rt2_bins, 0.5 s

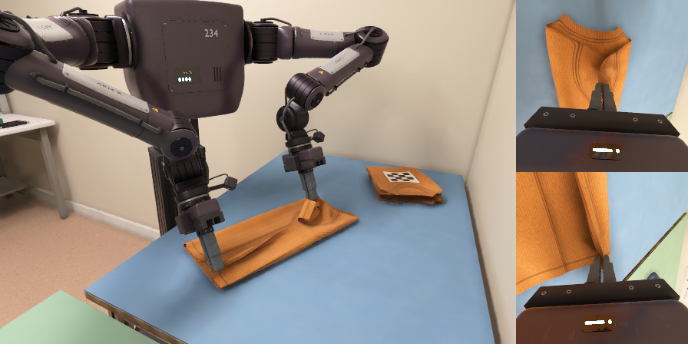R 416 -111 36, 55 5 -83, 83 6 55, 4. L 336 206 69, 39 4 -92, 92 8 39, 2. Base. Camera 887 -313 431, -78 50 -37, 54 84 0

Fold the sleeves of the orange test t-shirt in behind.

0 126 128 124 128 123 128 240 118 128 114 128 124 128 252 128 128 128
